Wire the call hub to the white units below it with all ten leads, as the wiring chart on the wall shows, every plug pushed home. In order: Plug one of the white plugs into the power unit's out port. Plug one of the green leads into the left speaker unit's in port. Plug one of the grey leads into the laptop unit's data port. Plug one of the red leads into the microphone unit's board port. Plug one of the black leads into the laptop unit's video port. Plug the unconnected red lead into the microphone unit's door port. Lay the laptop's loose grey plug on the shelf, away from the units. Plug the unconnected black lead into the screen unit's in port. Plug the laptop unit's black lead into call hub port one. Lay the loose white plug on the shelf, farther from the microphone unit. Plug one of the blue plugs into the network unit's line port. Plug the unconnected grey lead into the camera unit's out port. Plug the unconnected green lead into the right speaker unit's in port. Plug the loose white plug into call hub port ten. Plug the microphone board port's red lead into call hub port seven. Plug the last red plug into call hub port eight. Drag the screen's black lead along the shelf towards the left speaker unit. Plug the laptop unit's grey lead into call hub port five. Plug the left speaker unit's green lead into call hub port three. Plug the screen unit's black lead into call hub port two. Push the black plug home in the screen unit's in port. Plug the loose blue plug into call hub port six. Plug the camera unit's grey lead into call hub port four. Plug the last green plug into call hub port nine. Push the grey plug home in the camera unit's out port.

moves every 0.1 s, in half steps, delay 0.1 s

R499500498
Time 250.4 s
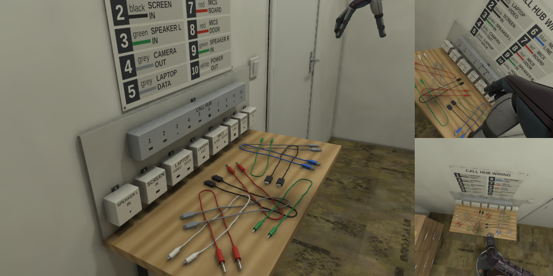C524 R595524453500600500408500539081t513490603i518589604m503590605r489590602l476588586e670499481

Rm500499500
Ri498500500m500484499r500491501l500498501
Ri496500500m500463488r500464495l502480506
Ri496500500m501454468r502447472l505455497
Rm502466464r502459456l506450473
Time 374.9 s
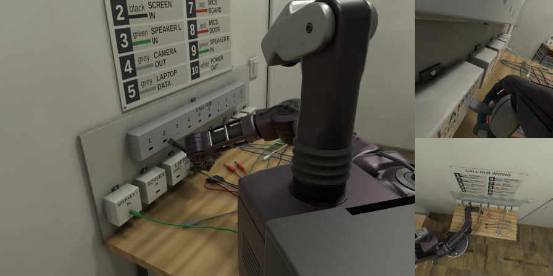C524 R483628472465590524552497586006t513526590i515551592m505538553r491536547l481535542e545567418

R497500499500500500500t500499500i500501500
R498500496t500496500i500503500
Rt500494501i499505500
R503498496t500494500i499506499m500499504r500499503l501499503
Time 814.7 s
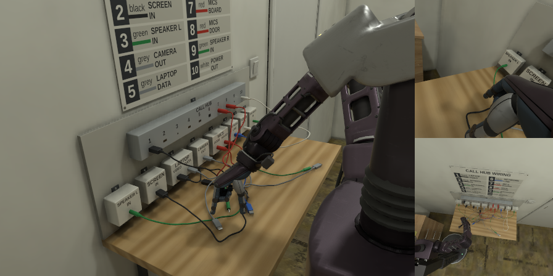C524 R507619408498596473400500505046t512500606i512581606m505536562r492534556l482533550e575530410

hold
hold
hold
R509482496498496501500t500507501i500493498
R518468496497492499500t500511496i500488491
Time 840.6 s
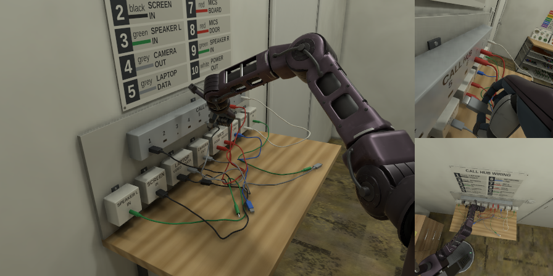C524 R502595484466591522564505577006t514526591i517550592m505538552r492537546l481536542e554533419

Rt504520490i503482488
Rt503515493i502486492m500501499r500500499l500501499
R502498499501500502500t503513494i502488493m500501500
Rl501500500
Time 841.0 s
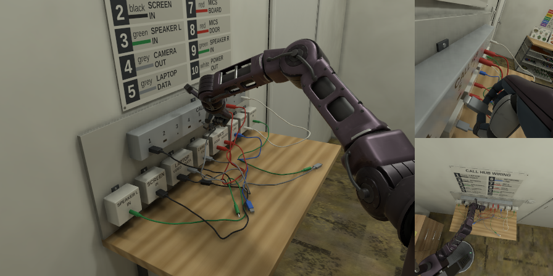C524 R499595486467591523565505576005t513526591i516549592m505538552r492537547l481535543e551535420

hold
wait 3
R500498496
hold
hold
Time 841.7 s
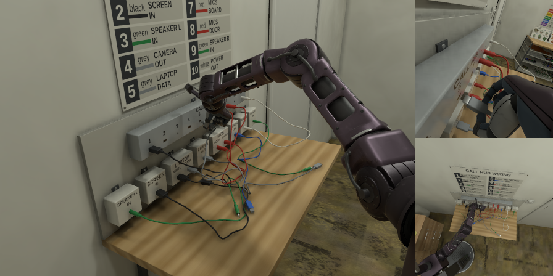C524 R499595486466591523565505576006t514526591i516549592m505539552r492537546l482535542e552535420

R501498497
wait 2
R495498503498496501500
R489496505496494502500
R486498509
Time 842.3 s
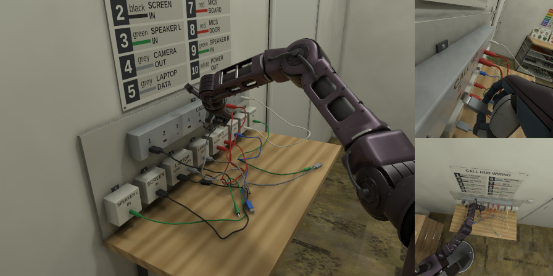C524 R498595486466591522564506577006t514526591i516549592m505539552r492537546l482535542e552535420

R487498506500498500500
R492498502
Rt504516492i502485490m500499500r500500501
R496498500t505518491i503483489
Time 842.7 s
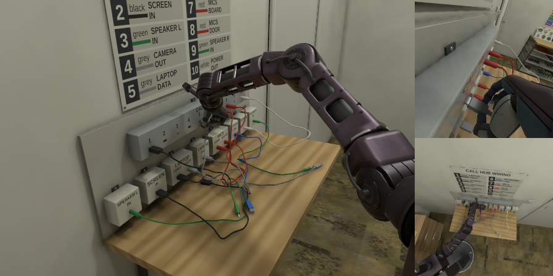C524 R496595488465591520563507578006t513526591i516550592m505539552r492537546l482535542e550537421

Rt505521489i503482487
Rt506523487i505480485
Rt506525485i505479483
Rt507526484i506478482
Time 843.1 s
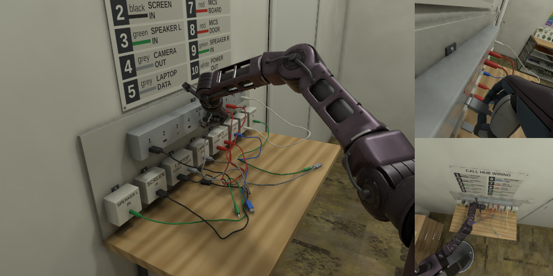C524 R496595488465591520562507578005t512526591i515549592m505538552r492537547l482535543e550538421

R497494499t507522487i505481486
R499486498t506519490i504483489
R497482499t506517491i504484490
Rt505516492i503486491
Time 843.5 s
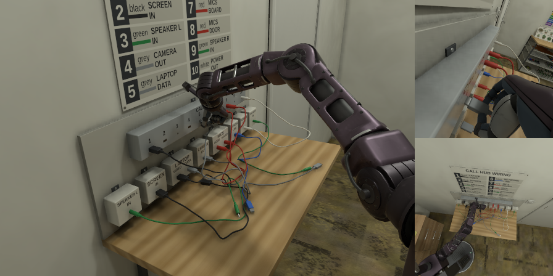C524 R496594488465591520562507578005t512526591i515549592m505538552r492537547l482535543e551537421

R497494499t505515493i503486491
Rt505514494i503487492
hold
Rt505516493i503486491
Rt506523487i505480485m500500501l500500501
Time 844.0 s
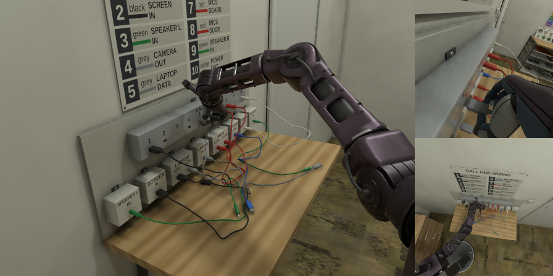C524 R496593488465591520562507578005t513526591i515550592m505538552r492537547l482535543e551537420

R496496500t506525484i506478482
R490498502501502502500
R483498506499504503500
R477498509499506503500m500500499l500500499
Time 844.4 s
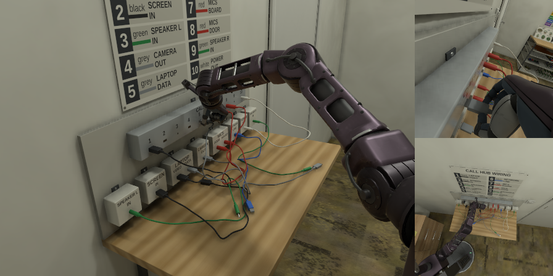C524 R496593488465591520563507577004t512527590i515550592m505538553r492537547l482535543e550537421

R477498511498506501500
R477500509499504503500
Rt508524484
hold
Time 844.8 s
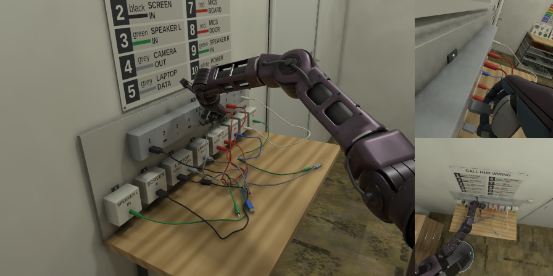C524 R495593489465591520566509575004t509528590i515550592m505538552r492537547l481535542e547541421

R487498502
hold
hold
R491498500t505513494i503487493
R495498498t500499500i500499500
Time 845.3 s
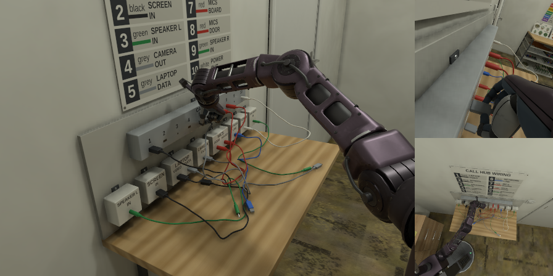C524 R494593489465591520566509574003t508528590i515550592m505538552r492537547l481535542e546541421

R498498496t500498500i500502500
R500500496t501496500i500503500
Rt502492500i499507499m500499502r500500501l500500501
R504496494t504492501i499507499m500499506r500497503l501498504
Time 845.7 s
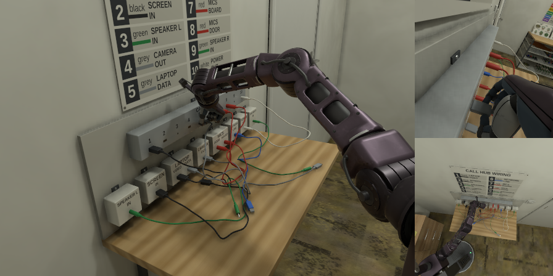C524 R494593489464591520566509575007t508526590i515553592m505538552r492537547l481535542e547540421

R519490484t504497500i499504499m500499507r500499503l500499503
R538484473t504501500r500499505l501499505
R562476457i500499500m500500504r500499504
R576472450r500499504l501499503
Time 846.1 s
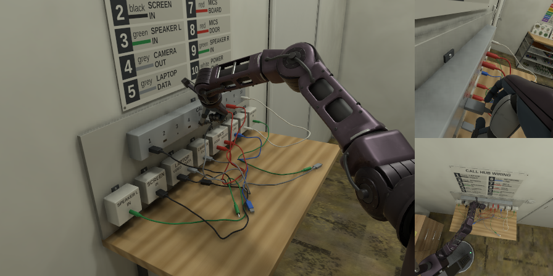C524 R497592487464591520566509575016t512520590i514559591m505536559r492535551l482533546e552536420

R573474452
R555482463m500500501l500500501
R530490479
hold
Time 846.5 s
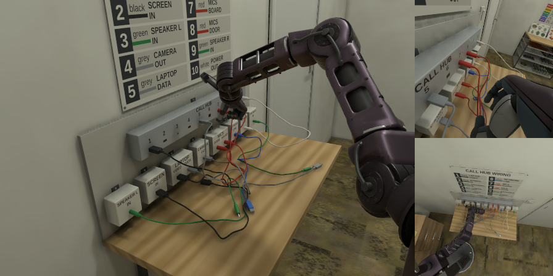C524 R511587478464591521566509575014t514521590i514558591m505536562r492534555l482533549e565524415

hold
hold
hold
R500500496500502500500
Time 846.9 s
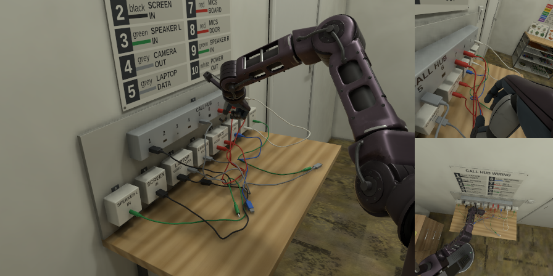C524 R512587478464591520566509575014t514521590i514558591m505536562r492534555l482533550e566524414

R502504495497506504500
R504510494493516512500e496502502
R509518491488530521500e497504504
R512526488484544527500e498506505
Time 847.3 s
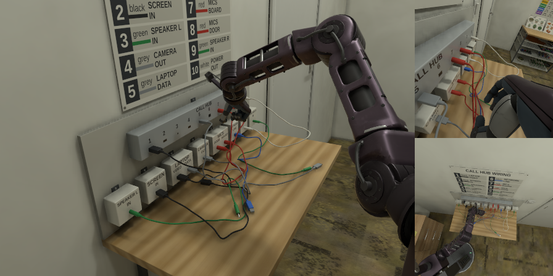C524 R513588477461590520571515569014t514521590i514558591m505536562r492534555l482533550e566524414

R516534482479558534500e502510508
R519540480474572539500e502510508
R521542474471584541500e502512510
R524544471469598541500e503514512
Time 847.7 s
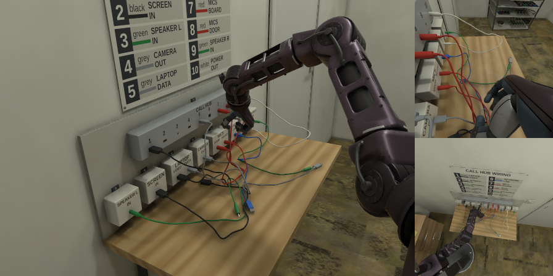C524 R516595474449582527585543530014t514521590i514558591m505536562r492534555l482533550e567525415

R524546466464610541500e503514512
R523546460461620539500
R521546455458628533500
R517542452454634529500
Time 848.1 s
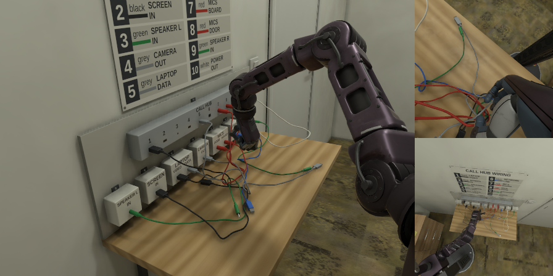C524 R520603469453577544569563463014t514521590i514558591m505536562r492534555l482533550e568527417

R513536447450638521500
R506530446445640515500
R497524448443638510500
R490516452441632506500
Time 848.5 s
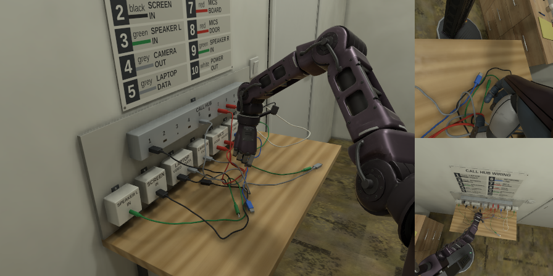C524 R524611459486588546493545411014t514521590i514558591m505536562r492534555l482533550e569529419

R484506457441622502500
R478500464439614498500
R476494472441602497500
R475492481444592498500e510516511
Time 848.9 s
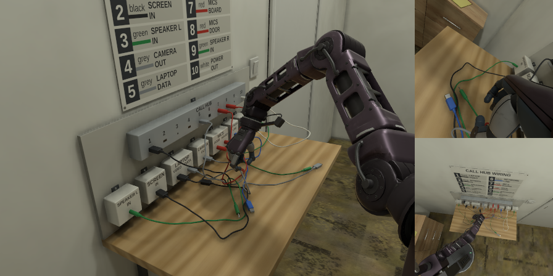C524 R521614450510599507422512439014t514521590i514558591m505536562r492534555l482533550e569531420

R476488487449580500500
R477488493455566499500
R481490498466550498500
R487492500475536499500
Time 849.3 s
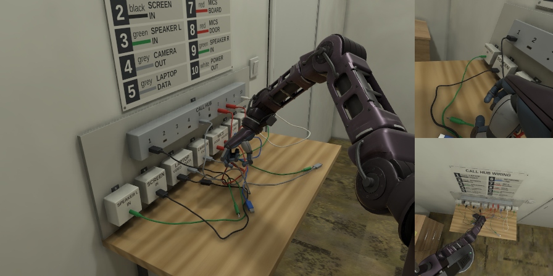C524 R517612446503594466400499490014t514521590i514558591m505536562r492534555l482533550e570533422

R493496499485522501500
R496498497
hold
hold
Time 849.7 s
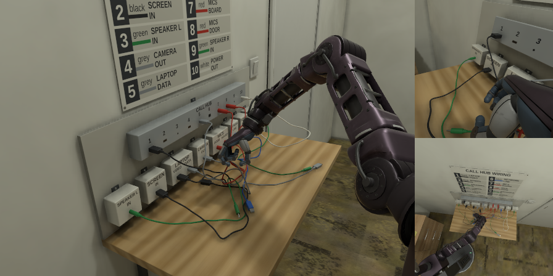C524 R514611446496589454400500508014t514521590i514558591m505536562r492534555l482533550e571534422

R499520498
R499544498
R499570498499500498500
R501582497
R500576496
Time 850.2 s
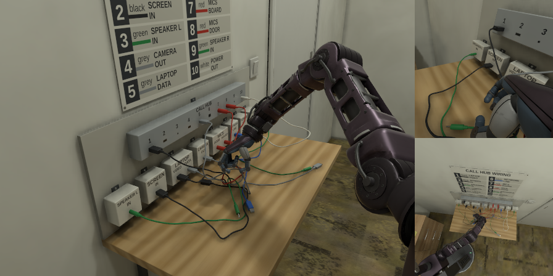C524 R514618446496589454400500508014t514521590i514558591m505536562r492534555l482533550e570539425

R500560496
R499532498502500499500
R499512498
hold
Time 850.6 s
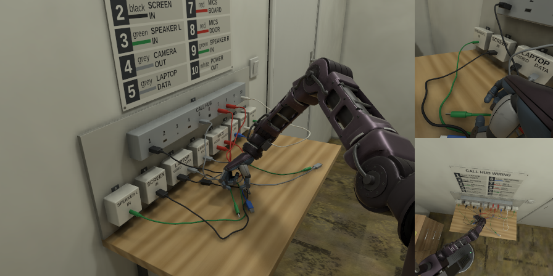C524 R514631446497589454400500508014t514521590i514558591m505536562r492534555l482533550e568547428

hold
R499506489509492496500t500502500i500498500
R498512481517484490500t501509497i501491496m500500498r500500499l500500499
R497516475522480485500t501504499i501496499m500501500r499500500l501500500
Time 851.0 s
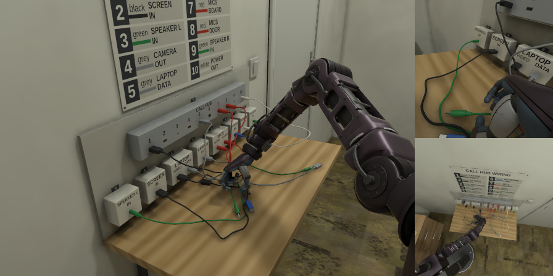C524 R514631446497589455400501507014t514521590i514558591m505536562r492534555l482533550e567546428

R496516473524480484500t502510496i502491496m500500498r500500498l500500499
R495520471524478484500t500497502i499503502m500500501r500500501l500500501
R496520473524478486500
R497520479519484489500
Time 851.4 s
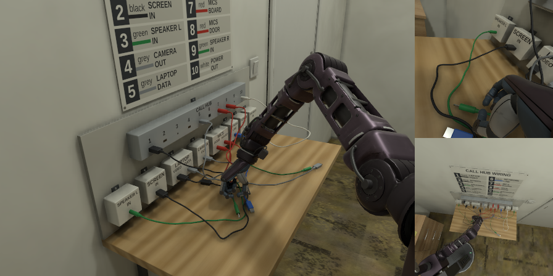C524 R514635441512594469401510495001t515529588i516550588m505536561r492534554l482533549e563543426

R499518485512490492500
R499516489
R499514494502498499500
R500512496
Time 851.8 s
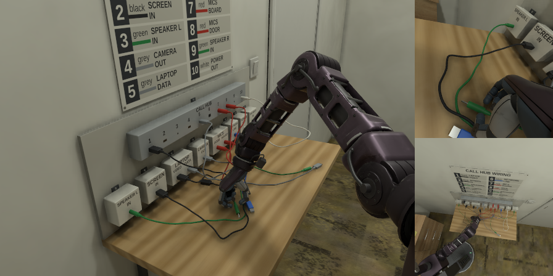C524 R514639438521596482403519486010t514524590i514555591m505536562r492534555l482533550e559542425

R501510497
R501506497
hold
hold
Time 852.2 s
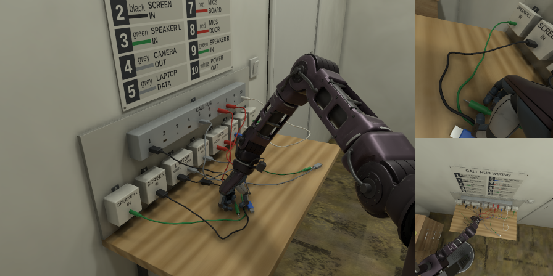C524 R514642438521596482403519486010t514524591i514555591m505536562r492534555l482533550e559543426

hold
Rt500505500i500496500
hold
Ri500495500
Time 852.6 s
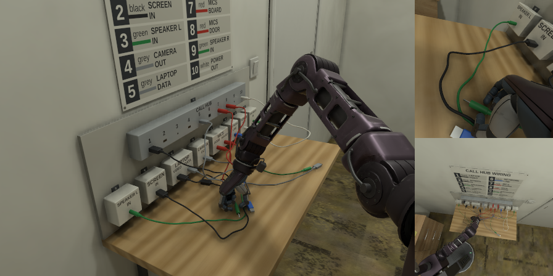C524 R514642438521596482403519486010t514524591i514555591m505536562r492534555l482533550e559543426

Ri500495500
Ri500495500
Rt500497500i500499500
Rt501507495i502492495m500500499r500500499l500500499
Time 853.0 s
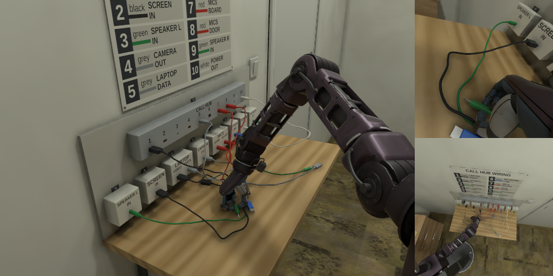C524 R514642438521596482403519486003t514528591i515549592m505536562r492534555l482533550e559543426

Rt502517490i503485489m500500497r500500497l500500498
Rt503522485i504481485l501500498
Rt503520487i503483487m500500497r500500498l501500498
Rt504521487i503481487m500500497r500500498l501500498
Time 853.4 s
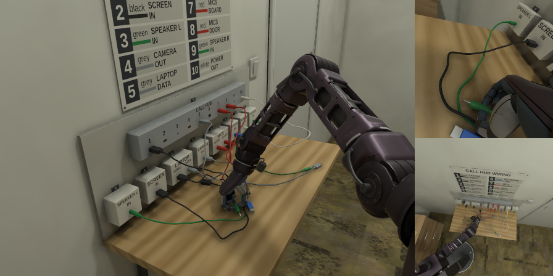C524 R514642438521596482403519486000t514530589i516547590m505536559r492534553l482533549e559543426

Ri504481487r500500498
Rm500500497r500500498l500500498
Rr500500498l500500498
R499488498
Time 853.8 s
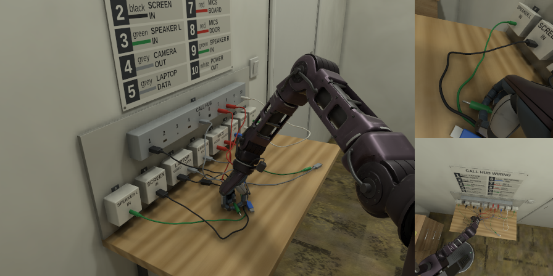C524 R514642438521596482403519486000t513530589i516547590m505536556r492534551l483533546e559543426

R499468498500502500500t505521486m500501498r500500498l500501498
R498448501495508504500
R499436503487516510500
R501436506479522517500r500501499l500501499
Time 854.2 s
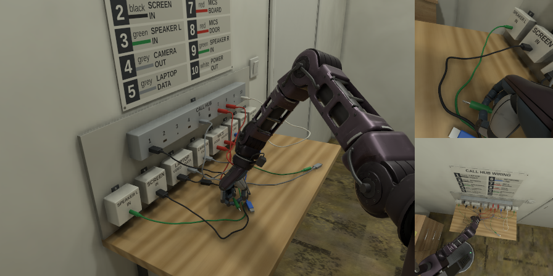C524 R514638438521596482403519487000t513530589i516547591m505537554r492534549l482534544e560539424

R500442509478526519500
R500450509480524518500
R500458504483520515500
R499470503487514510500r499501499
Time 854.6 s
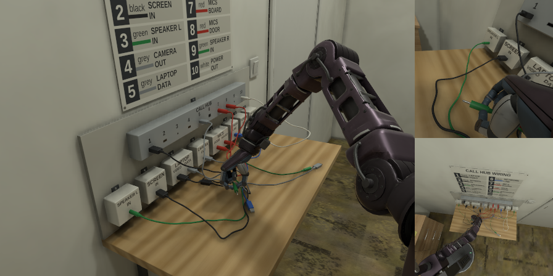C524 R514624439504594465400505502000t513530589i516547591m505537553r492535548l482535543e569536423

R500486500
hold
R499498498500500500500
hold
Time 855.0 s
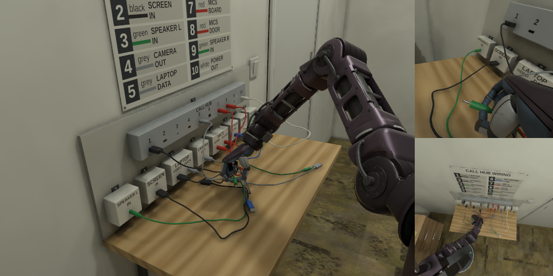C524 R513620440497592460400500508000t513530589i516547591m505537553r491535547l482535543e572535423

R499498498500502500500
R497494499501508502500
R495486503503518505500
R493476503506526508500
R492472506506534508500
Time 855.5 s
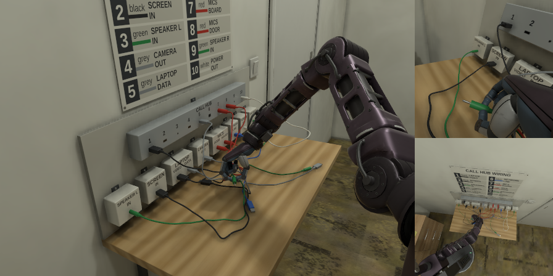C524 R513619440493592461401499514000t513530589i516547591m505537553r491535547l482535543e573534422

R490470507507538510500
R491470509507538510500
R490470507509536509500
R490470507507538510500
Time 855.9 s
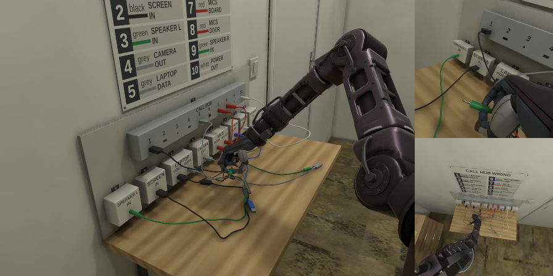C524 R511614442480592467407492535000t513530589i516547591m505537553r491535547l482535543e581531420

R490470507507538510500
R490468507507538510500
R489470505506536508500
R487470506506538508500t506521486i505481485r500501500e537530504
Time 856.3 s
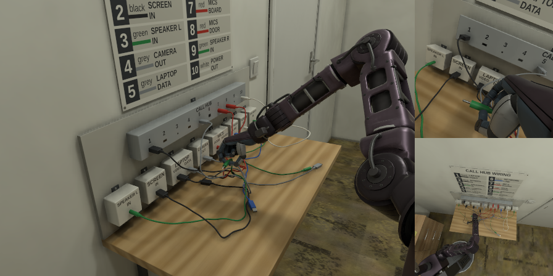C524 R508608445465592480422483560000t513530589i516547591m505537553r491535547l482535543e592533418

R487474506503538507500e525528506
R487476506503540505500e513526509
R486478504499540503500e499518512
R486482504496538502500
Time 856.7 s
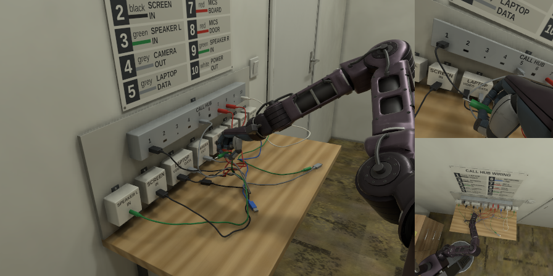C524 R506603447458590491439479576000t515530589i516547591m505537553r491536547l482535543e598538419

R485484505494538501500
R484486503491538500500
R486486502491538500500
R486488502491538500500
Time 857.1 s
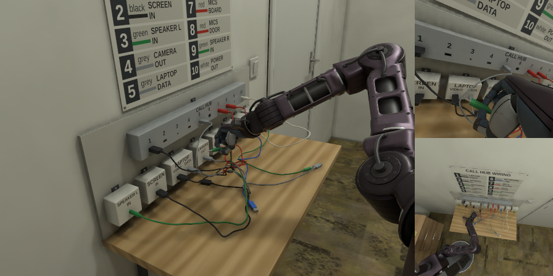C524 R503599449456590501465482592000t515530589i516547591m505537553r491536547l482535543e594539421

R486488504491538500500
R486488502490538498500
R486486502491538500500
R484486503491538500500
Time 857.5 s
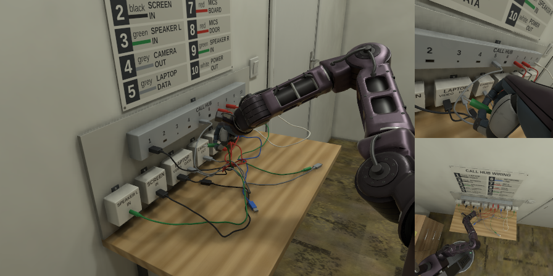C524 R501597450457590506491489599000t515530589i516547591m505537553r491536547l482535543e587539423

R486486504491538500500e449490500
R486486502490538498500e446476493
R486486502493538499500e444474489
R484486503493538499500e443476487
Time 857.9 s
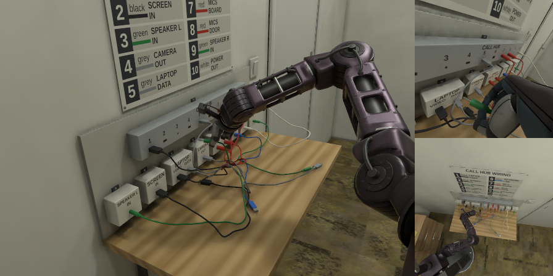C524 R498594452460591511517496598000t516530589i516547591m505537553r491536547l482535543e577537424

R485488505493538499500e442478485
R483486506496538500500t504520487i505480485e440478482
R481488507498538501500e438480481
R481488507500538500500e436482477
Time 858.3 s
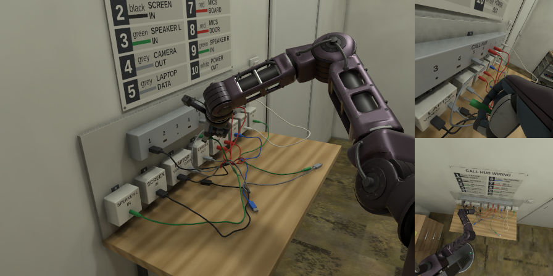C524 R495592453464592517543500590000t516530589i516547591m505537553r491536547l482535543e565532421

R485490505500532500500e444482476
R488492503500524500500e452482474
R494494501500514500500
hold
